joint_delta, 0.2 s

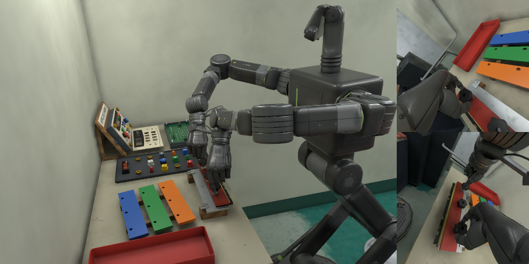R joints 107 48 -118 108 112 -37 -28, 433 -120 98, 0 0 -100, 27 96 0, 16, tips 15 25 124, 15 68 125, 7 45 63, -10 42 56, -22 42 51. L joints 99 10 -107 99 78 -106 150, 437 60 97, -1 0 -100, -44 -90 0, 17, tips 15 -25 124, 16 -69 125, 6 -45 63, -10 -43 56, -22 -42 51. Torso joints 316. Base. Camera 652 870 637, -19 -91 -38, -97 23 -7

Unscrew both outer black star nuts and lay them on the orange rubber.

R509484523461542466469485t501517496i503482495m500500500r500500500l501499500 L533495492454530507474485t501484496i502516496m500500500r500499500l501501501 T494 B500500500
